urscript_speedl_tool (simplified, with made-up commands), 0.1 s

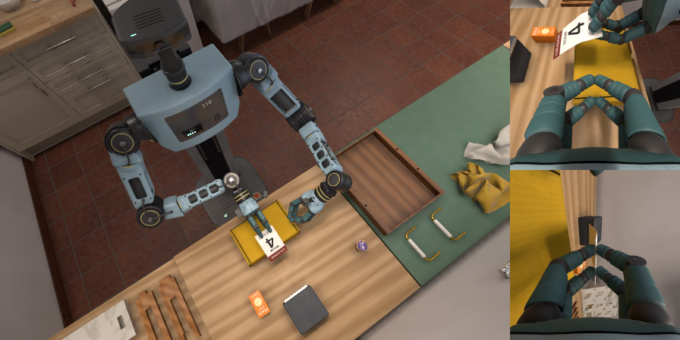R -46 948 182, 52 33 -79, 20 -95 -26, 0, tips 18 -5 131, 19 8 131, -19 7 130, -19 -6 130. L 66 965 238, -67 64 -37, -49 0 87, 0, tips 18 6 130, 19 -7 130, -19 -6 130, -19 7 130. Base. Camera 1104, -8 91 41, 100 8 0

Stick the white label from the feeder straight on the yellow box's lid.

right: speedl(in_tool([0.013, -0.049, -0.113, 0.07, 0.02, 0.02]), a=5)
right: rq_move(255)
right: set_thumb([0.000, 0.000, 0.000])
right: set_index([0.000, 0.000, 0.000])
right: set_middle([0.000, 0.000, 0.000])
right: set_ring([0.000, 0.000, 0.000])
left: speedl(in_tool([0.159, -0.032, 0.120, 0.00, 0.00, 0.00]), a=5)
left: rq_move(255)
left: set_thumb([0.000, 0.000, 0.000])
left: set_index([0.000, 0.000, 0.000])
left: set_middle([0.000, 0.000, 0.000])
left: set_ring([0.000, 0.000, 0.000])
set_base([0.000, 0.000, 0.00])
